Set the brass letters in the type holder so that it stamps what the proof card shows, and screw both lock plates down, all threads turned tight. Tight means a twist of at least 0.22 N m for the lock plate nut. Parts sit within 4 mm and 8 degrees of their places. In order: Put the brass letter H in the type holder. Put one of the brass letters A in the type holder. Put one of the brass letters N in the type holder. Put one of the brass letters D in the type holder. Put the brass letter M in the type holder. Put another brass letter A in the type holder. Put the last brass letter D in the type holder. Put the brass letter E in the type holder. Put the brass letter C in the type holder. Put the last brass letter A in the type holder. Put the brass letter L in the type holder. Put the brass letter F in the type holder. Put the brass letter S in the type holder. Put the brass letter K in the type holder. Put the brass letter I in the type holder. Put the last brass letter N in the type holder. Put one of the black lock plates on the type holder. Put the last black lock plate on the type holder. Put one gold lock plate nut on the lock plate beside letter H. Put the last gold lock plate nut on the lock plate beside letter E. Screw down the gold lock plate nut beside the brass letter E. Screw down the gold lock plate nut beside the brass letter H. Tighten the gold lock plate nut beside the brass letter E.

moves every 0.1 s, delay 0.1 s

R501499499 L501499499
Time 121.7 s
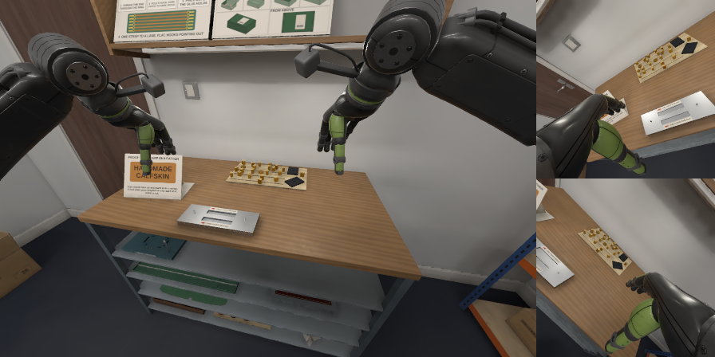C530 R537542340501600500501500600096t515488623i521606624m504606625r487607622l472604602e600525286 L436550354500600499499499400096t515512623i521394624m504394625r487393622l472396602e390544285 E500530

Rm500498500
Ri498500500m500481499r500489501l500498501
Ri496500500m500456485r500458494l502476507
Ri495500500m502445462r502437467l506446496
Rm502460457r503450448l507439468
Ri498500500m502483470l505462455
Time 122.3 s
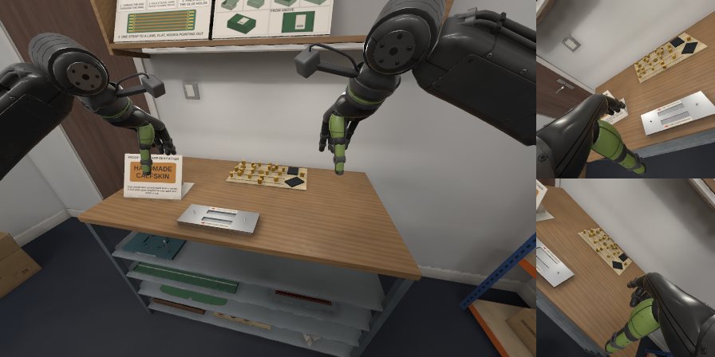C530 R537542340501600500501500600076t515488623i517605624m505552599r488549602l476561605e600525286 L436550354500600499499499400096t515512623i521394624m504394625r487393622l472396602e390544285 E500530

Rl501489465
Rm500499494l500501487
Rm500500495r500500498l501500496
R500497499r500501496l501501497 L500497499
R500492499l500501497e500493500 L500492499e500493500
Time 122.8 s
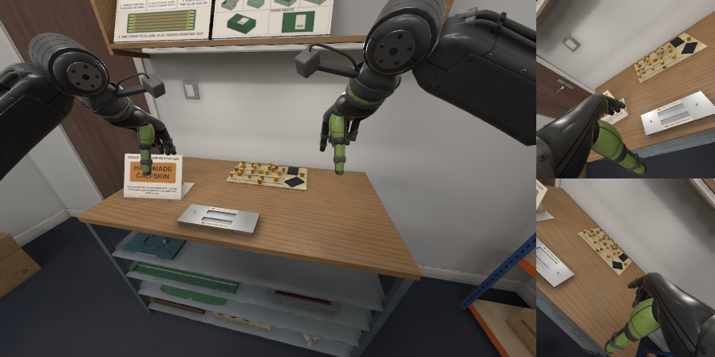C530 R537542340501600500501500600072t515488623i515605624m506543575r490539570l479538562e600525286 L436550354500600499499499400096t515512623i521394624m504394625r487393622l472396602e390544285 E500530

R500485498r500501497e500486500 L501485499e500486500
R501479498e500481500 L501478498e500481500
R501475499e499479500 L501474498e502478501
R501475499e498479500 L501474499e502478501
R500480499e499482501 L501480499e501481501
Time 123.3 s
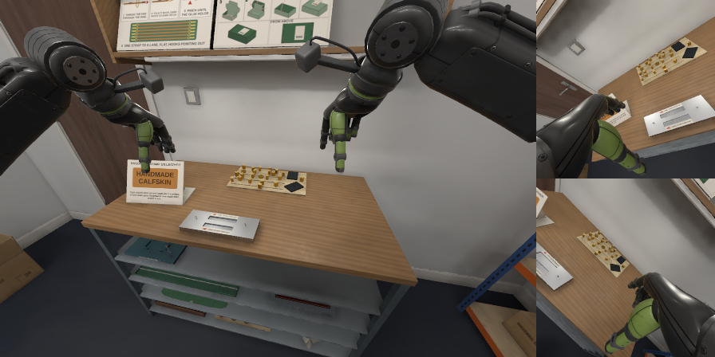C530 R537541340501600500501500600072t515488623i515606624m506544574r490540566l479539560e600525286 L436548354500600499499499400096t515512623i521394624m504394625r487393622l472396602e390545285 E500530

R500481499e500482501 L500481499e500482500
R501480499e500481500 L500479499e500481500
R501481499e500481500 L500480499e500481500
R501481499e500481500 L501480499e500482500
R501480499e500481501 L501480499e500481501
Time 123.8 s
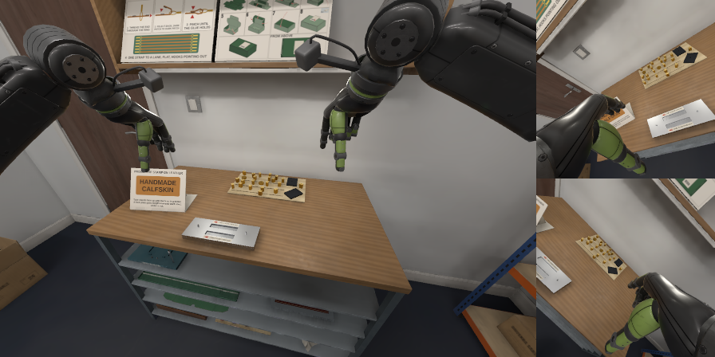C530 R537541340501600500501500600072t515488623i515606624m506544574r490540566l479539560e600525286 L436548354500600499499499400096t515512623i521394624m504394625r487393622l472396602e391544285 E500530

R501478498e500480501 L501479499e500480500
R500479498e500480500 L500479499e500480500
R500479499e500481500 L500479498e500481500
R501480499e500481501 L501480498e500481500
R501483499e501481501 L501482499e499481500
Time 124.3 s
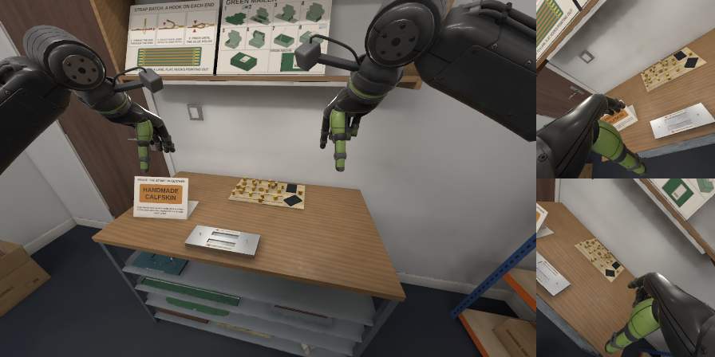C530 R537540340501600500501500600072t515488623i515606624m506544574r490540566l479539560e600525286 L436548354500600499499499400096t515512623i521394624m504394625r487393622l472396602e391544285 E500530

R501488498e502485501 L501488499e498486499
hold
hold
R500499499 L500498498
hold
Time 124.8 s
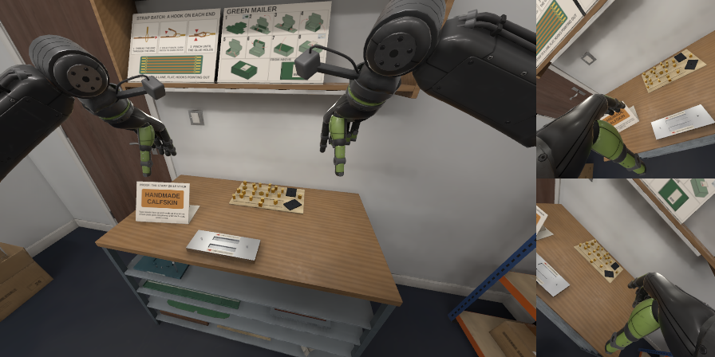C530 R537543340501600500501500600072t515488623i515606624m506544574r490540566l479539560e601525286 L436551354500600499499499400096t515512623i521394624m504394625r487393622l472396602e390545284 E500530

hold
L497501492
L493503482
L486506470
L482508460
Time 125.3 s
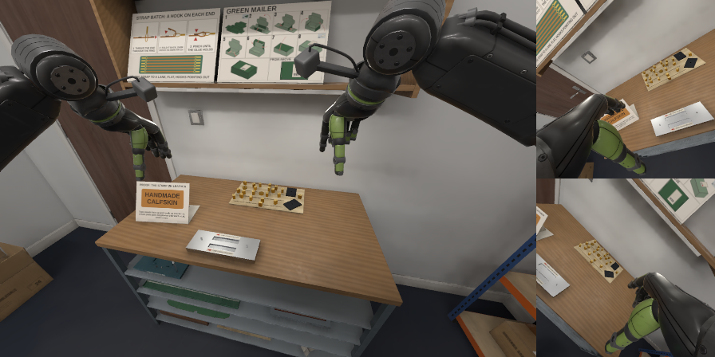C530 R537543340501600500501500600072t515488623i515606624m506544574r490540566l479539560e600525286 L433552349500600499499499400096t515512623i521394624m504394625r487393622l472396602e387546282 E500530

L480510455
L479511455
L480511455
L481510456
L482509458
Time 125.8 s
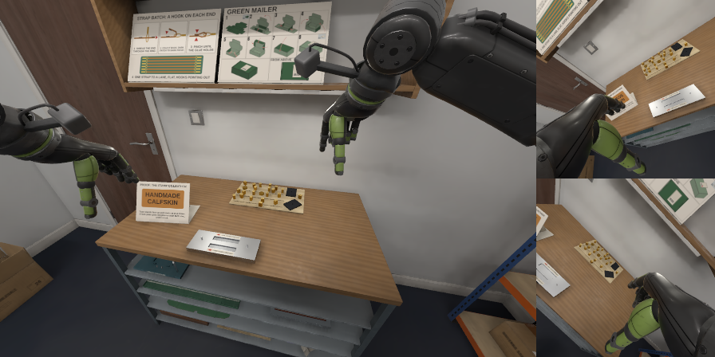C530 R537543340501600500501500600072t515488623i515606624m506544574r490540566l479539560e601525286 L422558325500600500499500400096t515512623i521394624m504394625r487393622l472396602e374553263 E500530

L484508463
L489506473
L493503483
L498501492
hold
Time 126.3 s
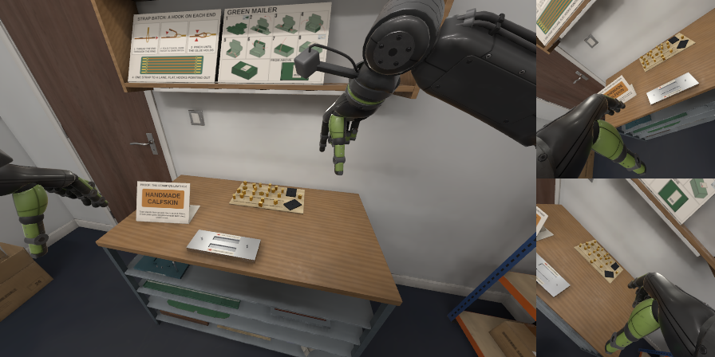C530 R537543340501600500501500600072t515488623i515606624m506544574r490540566l479539560e601525287 L414562311500600500499500400096t515512623i521394624m504394625r487393622l472396602e369557244 E500530

hold
L501498499
hold
hold
L501498498
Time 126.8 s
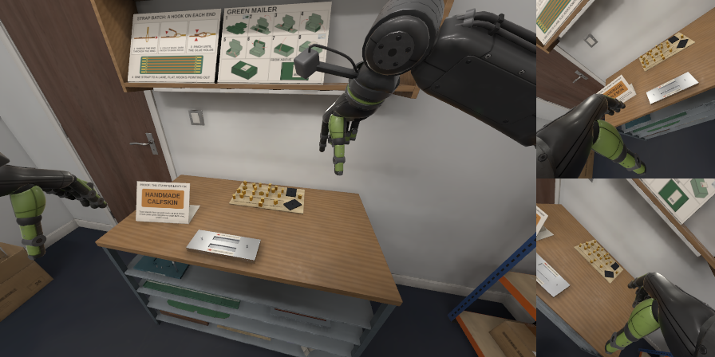C530 R537543340501600500501500600072t515488623i515606624m506544574r490540566l479539560e601525286 L414562311500600499499499400096t515512623i521394624m504394625r487393622l472396602e368557243 E500530

L502497498
L502497498
hold
hold
B501500501
B505499509
